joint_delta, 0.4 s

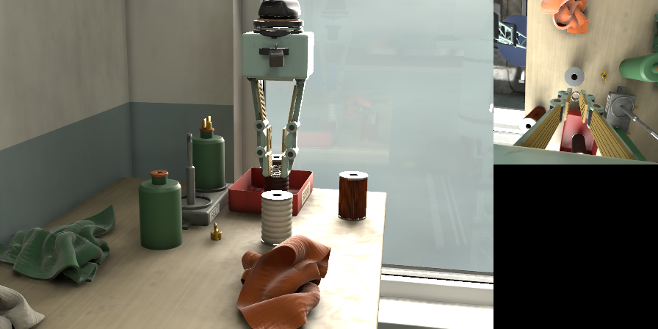R joints -69 43 124 -2 13 71, 258 589 139, 1 1 -100, 1 100 1, 21. Torso joints 269. Base. Camera -934 375 436, 95 22 -24, 22 -98 0

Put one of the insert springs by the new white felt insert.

R469500523537483496495 B500500500
